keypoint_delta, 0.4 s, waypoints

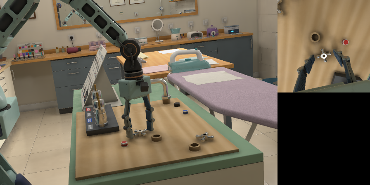R -37 402 1087, 1 100 0, -79 1 -62, 78. Base. Camera 436, -2 24 97, 99 10 0

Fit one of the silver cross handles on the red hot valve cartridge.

R500500500478500483524499518 B500500500
